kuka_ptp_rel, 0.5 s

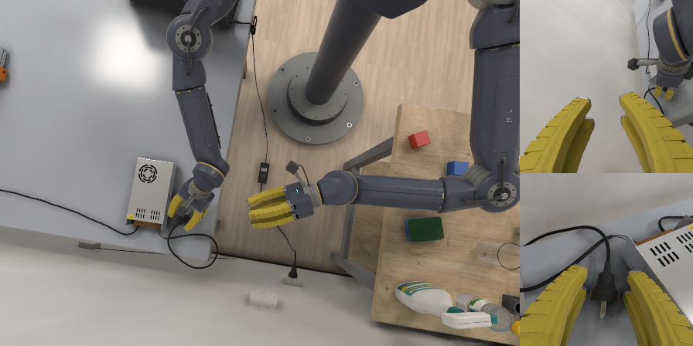R joints 72 6 -110 51 42 -51 -76, 865 -66 27, 76 -5 -64, -6 -100 0, 47. L joints 57 45 -78 105 -20 -23 -136, 712 107 250, 78 -62 -9, -41 -41 -82, 34. Camera 688 122 1122, -8 -7 -99, -59 81 0

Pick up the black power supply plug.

R: PTP_REL {A1 -0.03, A2 -0.13, A3 0.12, A4 -0.18, A5 0.22, A6 -0.36, A7 0.15}
R: GRIP(6.1)
L: GRIP(33.2)
